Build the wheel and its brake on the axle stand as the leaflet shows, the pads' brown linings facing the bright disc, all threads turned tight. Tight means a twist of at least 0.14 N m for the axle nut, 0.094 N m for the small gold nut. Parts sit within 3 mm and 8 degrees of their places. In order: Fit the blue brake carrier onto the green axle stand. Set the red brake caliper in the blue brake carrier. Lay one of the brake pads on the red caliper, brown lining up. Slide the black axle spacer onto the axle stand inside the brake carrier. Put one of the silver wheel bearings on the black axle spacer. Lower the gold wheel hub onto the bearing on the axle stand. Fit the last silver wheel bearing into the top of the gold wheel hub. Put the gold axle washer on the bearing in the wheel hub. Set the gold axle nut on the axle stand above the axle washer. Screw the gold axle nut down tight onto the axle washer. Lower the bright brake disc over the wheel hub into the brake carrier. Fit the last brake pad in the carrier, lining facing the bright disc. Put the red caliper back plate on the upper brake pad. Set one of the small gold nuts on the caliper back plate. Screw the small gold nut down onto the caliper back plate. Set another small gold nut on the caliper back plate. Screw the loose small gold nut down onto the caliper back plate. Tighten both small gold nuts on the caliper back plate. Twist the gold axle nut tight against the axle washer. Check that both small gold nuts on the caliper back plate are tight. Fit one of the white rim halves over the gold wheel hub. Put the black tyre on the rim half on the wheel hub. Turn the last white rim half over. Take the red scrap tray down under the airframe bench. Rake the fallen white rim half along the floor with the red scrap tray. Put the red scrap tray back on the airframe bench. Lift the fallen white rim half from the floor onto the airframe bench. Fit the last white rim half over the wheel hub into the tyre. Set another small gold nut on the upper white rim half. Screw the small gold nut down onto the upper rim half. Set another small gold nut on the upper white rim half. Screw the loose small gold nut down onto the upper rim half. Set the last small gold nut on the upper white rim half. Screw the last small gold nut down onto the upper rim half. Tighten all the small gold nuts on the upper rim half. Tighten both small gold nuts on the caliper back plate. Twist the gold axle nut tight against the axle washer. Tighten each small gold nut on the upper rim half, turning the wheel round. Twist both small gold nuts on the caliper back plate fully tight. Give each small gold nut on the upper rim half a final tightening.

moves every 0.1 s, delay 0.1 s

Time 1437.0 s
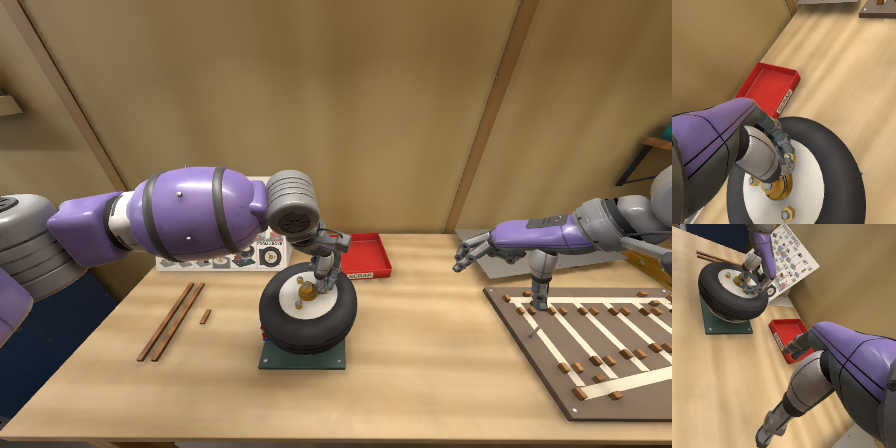C535 R568568314500600500429500571096t515488623i523606624m506606625r490540566e619558245 L496586328489597477458474413000t515460623i523442624m506450623r490460561e418533295 E500534

Lt501493498i499504499r500499497
Lt501496498i499503499r500500499
Lt500499500i500501500m500500499r500501501
Lt500501500i500499500m500499500r500501502
Lt500501500i500499500m500498500
Lt500501500i500498500m500497501
Lt500502500i500498500m500496501
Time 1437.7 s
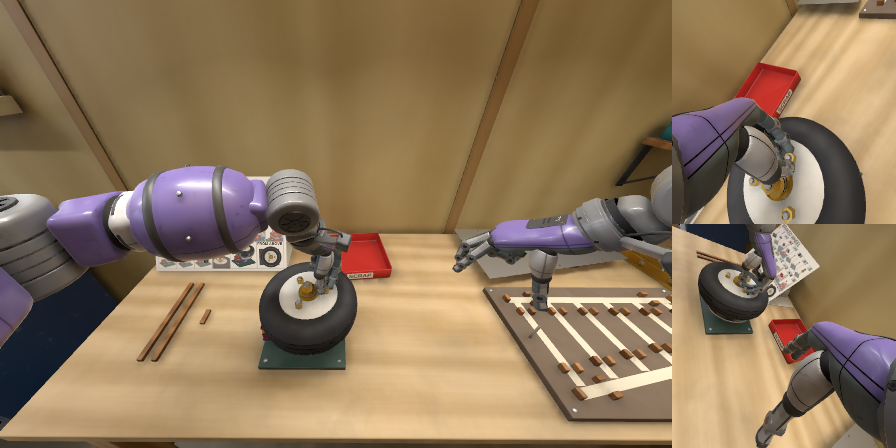C535 R568568314500600500429500571096t515488623i523606624m506606625r490540566e619558245 L496586328489597477458474413002t515462623i523440625m506451622r490460560e418533295 E500534

Lt500506500i500493500m500487502r500500502
Lt500509500i500491500m501482502r500500504
Lt500507501i501490501m501482503r500500505
Lt500503501i501490502m500494501
Li501491502m500500501r500500502
Li501492502
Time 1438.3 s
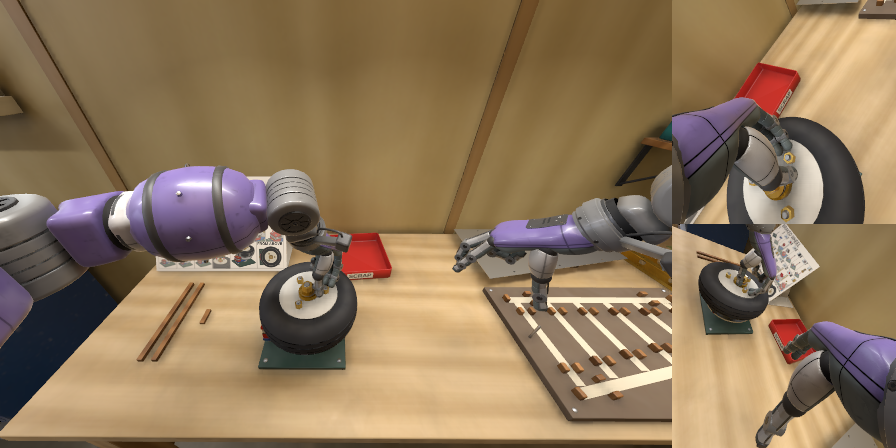C535 R568568314500600500429500571096t515488623i523606624m506606625r490540566e619558245 L496586328489597477458474413023t515471624i523434624m506433625r490460565e418533295 E500534

Li501492502m500501501r500500501
Li501491502
hold
L501503501500502501500i502491502m500501500
L502502501500507501500
L503502500500510500500
L502503500499507500500i502491502
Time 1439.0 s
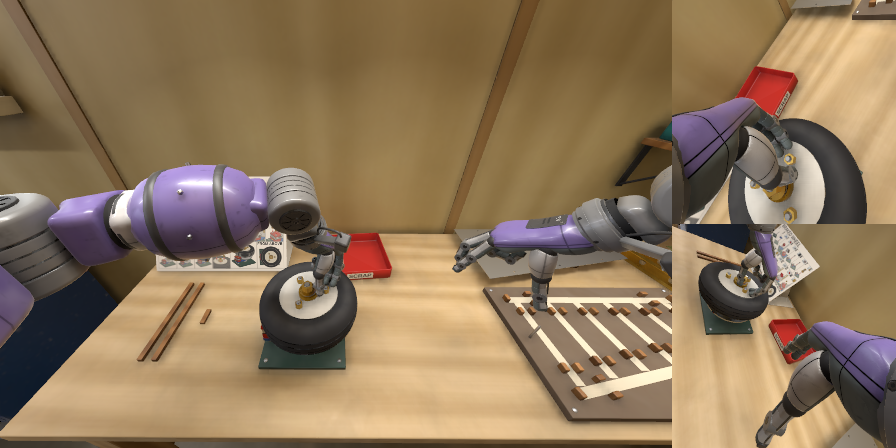C535 R568568314500600500429500571096t515488623i523606624m506606625r490540566e619558245 L496586328487597478453475416022t515471624i524432625m506435626r490460566e418533295 E500534

hold
hold
Lt500498500i501497501m500502500
Lt500495500i500504500m500506500
Li500506500
Lt500495500i500506500m500506500
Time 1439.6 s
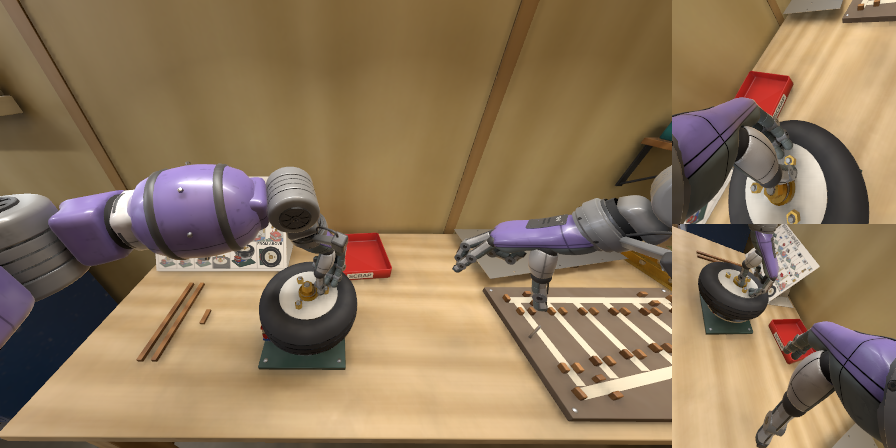C535 R568568314500600500429500571096t515488623i523606624m506606625r490540566e619558245 L497586328487597478449475418016t515468624i523435626m506439626r490460566e418533295 E500534

Lt500496500i500505500m500506500
Lt500496500i500505500m500506500
Lt500501500i500505500m500501499
L500501500500500500500i500505500
Lt500496499i500501500m500503499
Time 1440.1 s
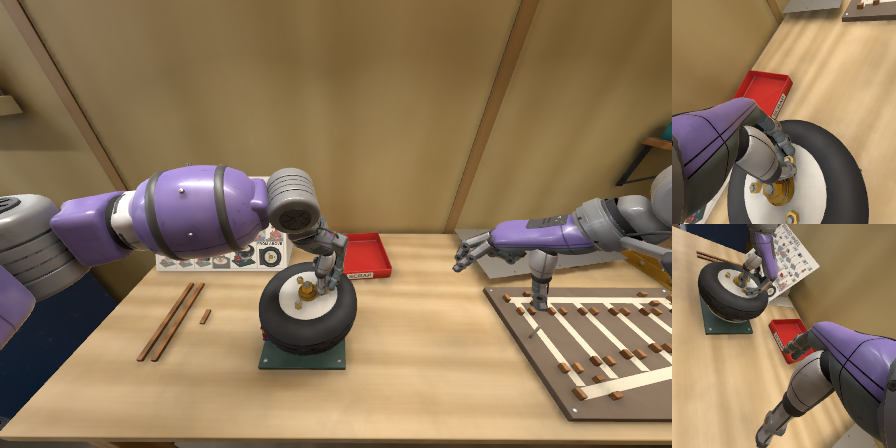C535 R568568314500600500429500571096t515488623i523606624m506606625r490540566e619558245 L497586328486597478449474418007t515466625i524443626m506444626r490460566e418533295 E500534

Lt501489497i500501499m500506498r500499499
Lt501485495i499503498m499508497r500500497
Lt501484495i499506498m499509496
Li499506498r500500497
Lr500500497
Li498506497r500500497
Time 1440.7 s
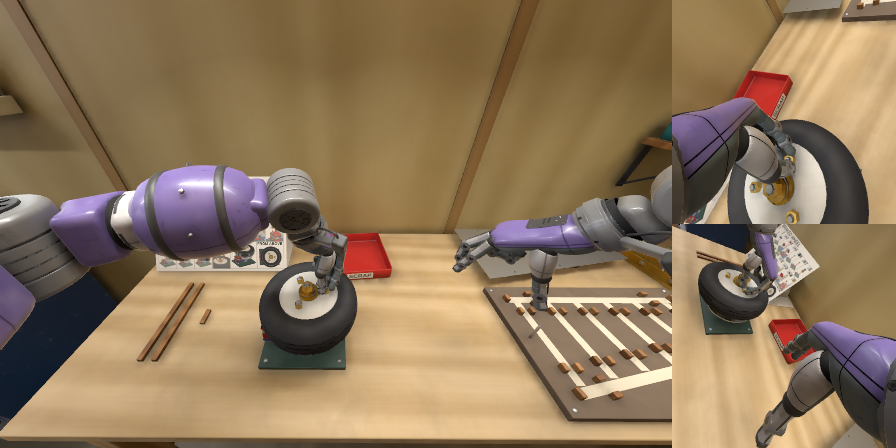C535 R568568314500600500429500571096t515488623i523606624m506606625r490540566e619558245 L497586328486597478449474418003t515463624i524444625m506445626r490460563e418533295 E500534

hold
Lr500499497
Lt502485495i499507498m500509496
L500501500500503500500t503475490i498511496m499514493
L501502500500507500500t504469485i497514494m499517491r500499499
